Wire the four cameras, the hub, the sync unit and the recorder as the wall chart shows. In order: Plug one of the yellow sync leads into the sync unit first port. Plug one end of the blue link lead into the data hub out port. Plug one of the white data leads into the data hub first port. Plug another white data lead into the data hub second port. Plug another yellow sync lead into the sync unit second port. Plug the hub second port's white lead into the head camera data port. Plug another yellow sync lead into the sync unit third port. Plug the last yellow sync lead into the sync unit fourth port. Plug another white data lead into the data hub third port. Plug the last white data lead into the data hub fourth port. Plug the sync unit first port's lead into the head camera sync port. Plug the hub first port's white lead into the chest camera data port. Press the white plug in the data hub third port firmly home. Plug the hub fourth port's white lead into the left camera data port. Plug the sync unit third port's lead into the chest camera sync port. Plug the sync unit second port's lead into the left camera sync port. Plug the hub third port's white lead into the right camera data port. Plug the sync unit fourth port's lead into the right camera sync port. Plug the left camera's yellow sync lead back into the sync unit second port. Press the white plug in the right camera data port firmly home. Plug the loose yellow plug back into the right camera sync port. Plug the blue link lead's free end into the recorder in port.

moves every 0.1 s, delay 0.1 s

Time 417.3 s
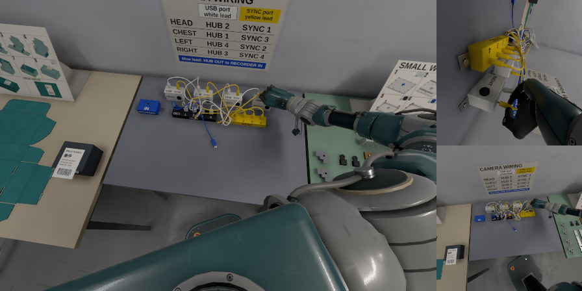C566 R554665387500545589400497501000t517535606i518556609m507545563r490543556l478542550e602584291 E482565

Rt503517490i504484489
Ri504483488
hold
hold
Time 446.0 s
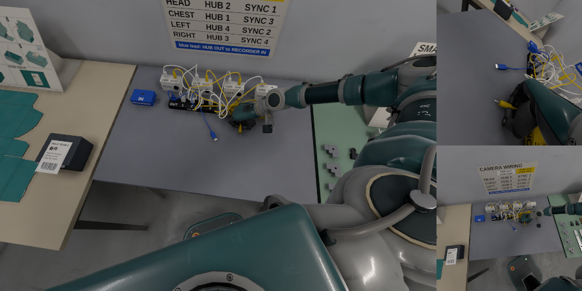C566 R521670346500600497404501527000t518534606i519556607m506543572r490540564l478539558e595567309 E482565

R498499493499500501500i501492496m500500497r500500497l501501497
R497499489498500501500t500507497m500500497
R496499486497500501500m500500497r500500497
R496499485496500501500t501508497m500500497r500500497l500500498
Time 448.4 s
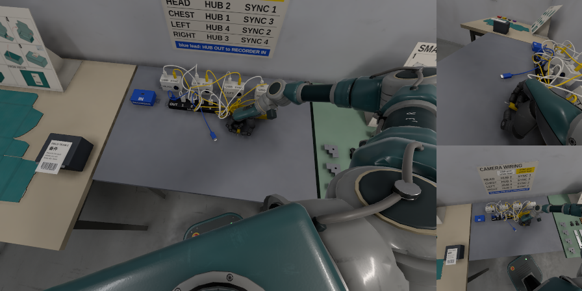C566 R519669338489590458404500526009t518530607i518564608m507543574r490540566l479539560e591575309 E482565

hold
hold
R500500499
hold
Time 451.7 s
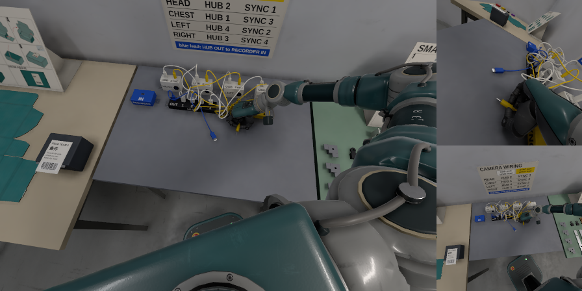C566 R519670347494599484404499527001t518535606i518558608m507543574r490540566l479539559e593571309 E482565

Rt501502498i501496498m500500499r500500499l500501499
Rt500506497i501494497m500500497r500500497l500500498
Rt501508496i502492496l501500497
Rm500500497r500500497l501501497
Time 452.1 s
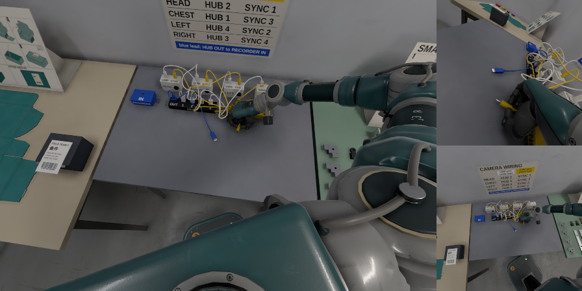C566 R519670347494599484404499527001t518534606i519556608m507543573r490540565l479539558e593571309 E482565

Rt500508497m500500497r500500497l501501497
R501501498t500508497m500500497r500500497
Ri500492496m500500497r500500497l500500498
hold
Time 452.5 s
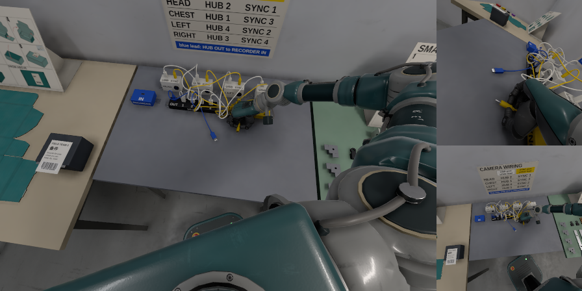C566 R519670347494598484404499527000t518535606i520556608m507544569r490540561l479540555e593571309 E482565

Rm500500497r500500497l500500498
hold
Rt501511495i502489494m500500497r500501498l500501498
R501498499t502514493i503487492m500501498
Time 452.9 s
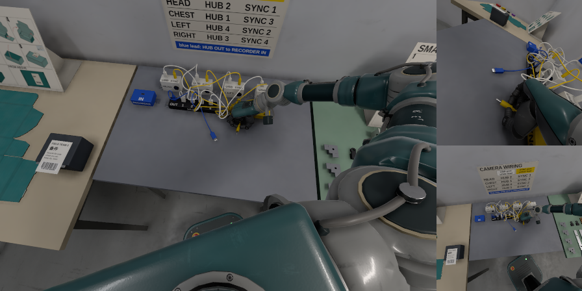C566 R519670346494598483404499527000t518535606i519556608m507544565r491540558l479540553e593571309 E482565

R501494499501500499500r499501499
R500489499503500499500m500501499r499501499l500501499
R500485499507500498500t501509495i502491495m500501499e506485499
R501484498511499496500t500507497i501493497r500501499e506480500
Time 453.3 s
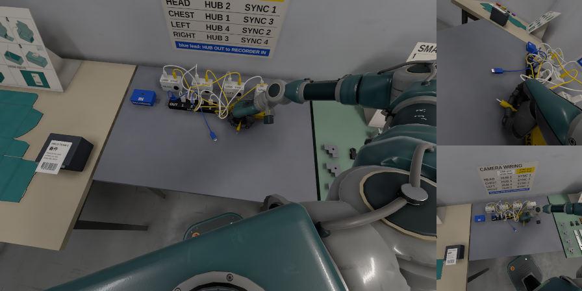C566 R520667346495599486404499527000t518535606i519556608m507545563r490541557l478541551e595568308 E482565

R501484499515499495500i501493496r500501499
R500486499515499496500
R499487499513499497500r500501499
R499490498510499497500e506494495
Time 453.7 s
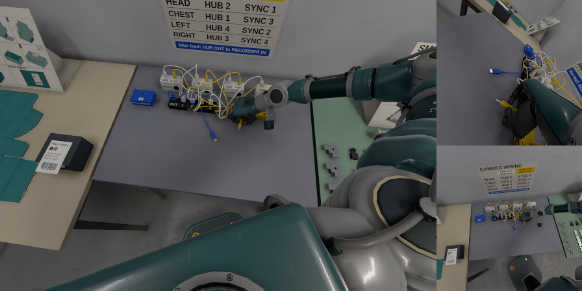C566 R521662348501600503403500526000t518535607i518556608m507545563r490542556l478542551e597561308 E482565

R499493498507499498500
R499497497504500499500
hold
hold
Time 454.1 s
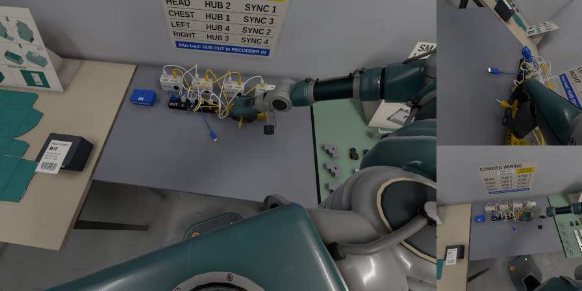C566 R521659348503599514403500525000t518535607i518556608m507545562r490543556l478542551e599560306 E482565

hold
hold
R500498499502500499500
R500497499504500499500
R500496499508499498500
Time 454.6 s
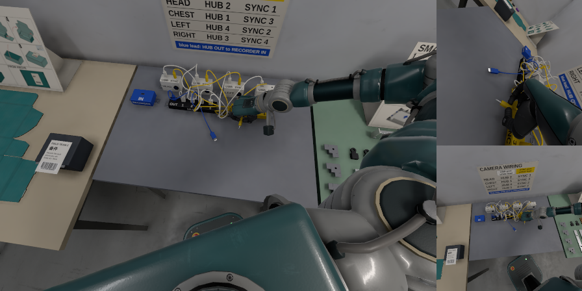C566 R521659348504599516403500525001t518535607i518556609m507545562r490543556l478542551e600560305 E482565

R501494500512499497500
R502492500515499496500
R502490501517500496500
R502489502519499496500
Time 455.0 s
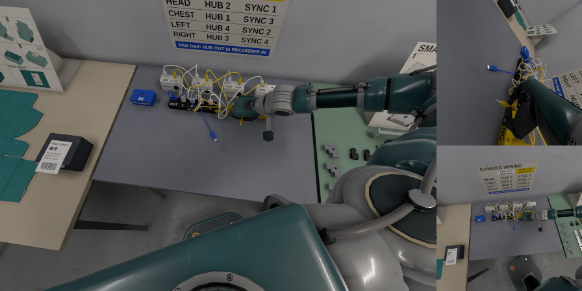C566 R522657349507595529403500524001t518535607i518556609m507545562r490543556l478542551e602563301 E482565

R502489503519499496500
R503490504519499495500
R503491504519499495500
R503492505519499495500
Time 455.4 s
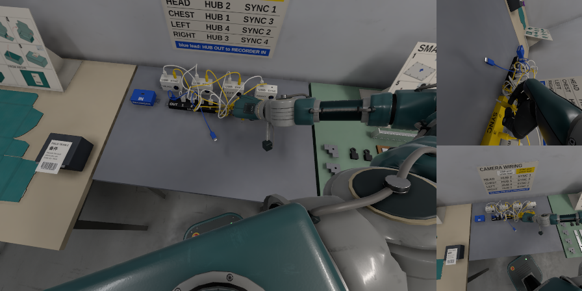C566 R523652352513582555403500523001t517535607i518556609m507545562r490543556l478542551e606568294 E482565

R503494506519499495500
R502495507519499496500
R502496508519499496500
R502496509518499495500
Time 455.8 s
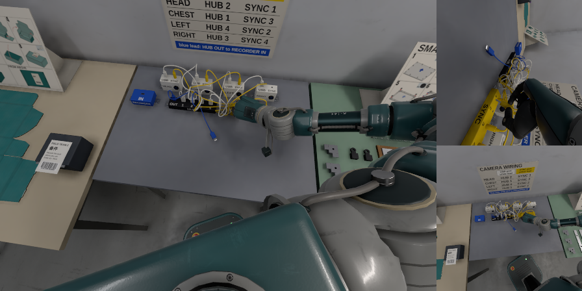C566 R525649355516567573402501521001t517535607i518556609m507545562r490543556l478542551e606571293 E482565

R503496510517499495500
R502497511516499496500
R502499512513500497500
R502500514510500497500e495506504
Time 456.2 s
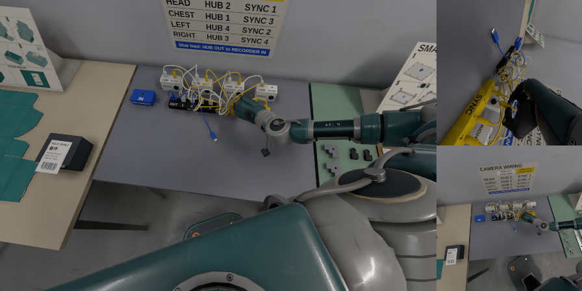C566 R526647361519544588402502520001t517535607i518556609m507545562r490543556l478542551e604577292 E482565

R502501515508500497500e494506505
R502503513507500498500e495506504
R501506509506500498500
R500507505504500499500
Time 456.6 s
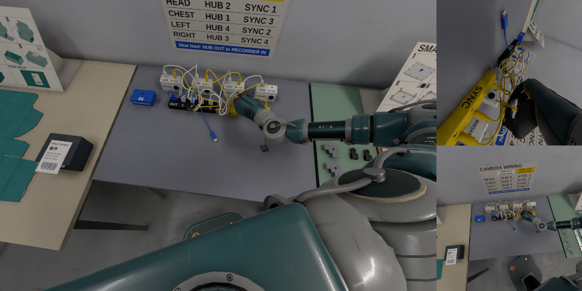C566 R527648367520533592402503520001t517535607i518556609m507545562r490543556l478542551e602580294 E482565

R500507501503500499500
R500506500
R499504499501500500500t501509496i502491495
R499502499t501510495i502490494
